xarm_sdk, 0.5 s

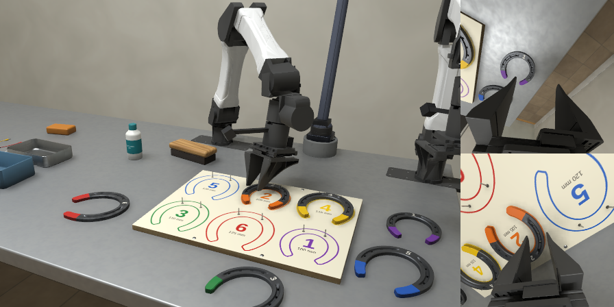R 354 -58 17, 20 -6 -98, -40 -92 -3, 34. L 294 320 93, 7 2 -100, -35 94 0, 75. Camera 1122 270 404, -83 -42 -35, -46 89 1
right.set_servo_cartesian([353.5, -58.1, 17.1, -178.5, -11.8, -23.9])
right.set_gripper_position(385)
left.set_servo_cartesian([294.4, 319.9, 92.7, -179.9, 4.1, -159.3])
left.set_gripper_position(850)

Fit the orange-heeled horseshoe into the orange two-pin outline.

right.set_servo_cartesian([348.1, -72.7, 76.8, -178.3, -10.9, -25.1])
right.set_gripper_position(700)
left.set_servo_cartesian([294.5, 319.9, 92.7, -179.9, 4.2, -159.4])
left.set_gripper_position(849)
